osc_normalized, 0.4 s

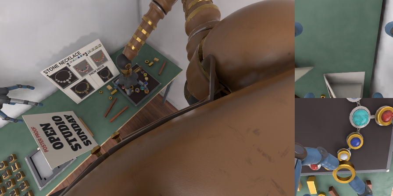R 475 -184 80, 0 1 -100, -75 66 0, 32, tips 0 -25 162, 117 0 177, 0 26 161, -116 0 177. L 737 418 168, 2 -21 -98, 68 72 -14, 190, tips 0 105 179, 105 0 179, 0 -105 179, -105 0 179. Base. Camera 84 -35 811, 31 -25 -92, -61 -79 0

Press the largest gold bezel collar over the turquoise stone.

[-0.138, -0.445, -0.121, -0.007, 0.006, -0.046, 0.82, 0.000, 0.000, 0.000, 0.000, 0.000, 0.000, 0.000, 0.000, 0.000, 0.000, 0.000, 0.000, 0.000, -0.003, 0.001, 0.000, 0.000, 0.000, -0.95, 0.000, 0.000, 0.000, 0.000, 0.000, 0.000, 0.000, 0.000, 0.000, 0.000, 0.000, 0.000, 0.000, 0.000, 0.000]
